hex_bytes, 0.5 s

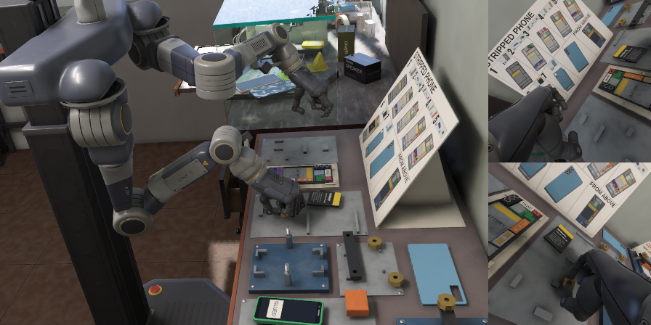R 13 758 984, 0 100 0, 99 0 -13, 4, tips 18 33 106, 18 59 109, 7 44 68, -10 41 61, -22 41 55. L 117 663 1296, 0 100 0, -86 0 51, 27, tips 16 -17 106, 16 -76 108, 6 -43 74, -10 -40 66, -21 -39 60. Base. Camera 765, -6 52 85, 99 11 0

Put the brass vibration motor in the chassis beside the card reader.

B337726D48107F47CEFF2800800800800800800800800800800800800800800800800800800800800800B7F800800800800800800800800800800800800800800800800800800
